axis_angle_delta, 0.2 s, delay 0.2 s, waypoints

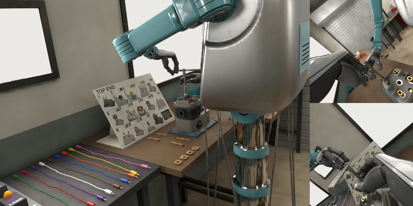R 370 -161 243, 21 98 0, 98 -21 0, 24, tips 15 27 125, 21 66 125, 5 66 125. L 407 -125 295, -10 -33 -94, 25 90 -35, 4, tips 15 -37 124, 24 -56 126, 6 -56 125. Base. Camera -313 937 498, 61 -75 -26, -79 -60 -10

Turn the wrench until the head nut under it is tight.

right position: 0.0 0.0 0.0; rotation: -0.53 -0.85 0.02 0.5; gripper: 2.3; thumb: 0.0 0.0 0.0; index: 0.0 0.0 0.0; middle: 0.0 0.0 0.0
left position: -2.0 -7.1 0.0; rotation: 0.49 -0.82 0.30 0.5; gripper: 0.4; thumb: 0.0 0.0 0.0; index: 0.0 0.0 0.0; middle: 0.0 -0.1 0.0
base: 0.0 -0.1 0.0
